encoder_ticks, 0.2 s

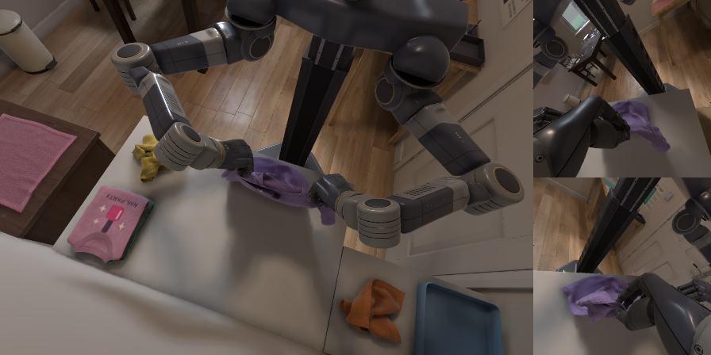R joints 37 90 -78 86 125 -103 -89, 393 -120 1015, 2 0 -100, -82 57 -2, 1, tips 15 40 123, 21 56 125, 4 56 125, -13 52 122, -27 54 109. L joints 42 90 -79 88 127 -104 -92, 386 145 1014, 3 -1 -100, 83 56 2, 0, tips 14 -39 126, 21 -50 125, 4 -51 126, -13 -47 122, -28 -49 109. Torso joints 547. Base. Camera 657 34 1615, -41 -9 -91, -37 92 7
2466,3067,1166,3022,3475,872,1039,1,15,40,123,21,56,125,4,56,125,-13,52,122,-27,54,109,2521,3076,1154,3049,3490,866,1005,0,14,-39,126,21,-50,125,4,-51,126,-13,-47,122,-28,-49,109,547,0,0,2048

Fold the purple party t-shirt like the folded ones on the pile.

2427,3066,1117,2967,3422,879,942,0,16,48,120,21,52,123,4,54,124,-13,51,121,-27,54,109,2477,3081,1097,2997,3436,884,911,0,16,-56,120,20,-42,123,4,-47,124,-13,-48,122,-28,-50,109,547,0,0,2048
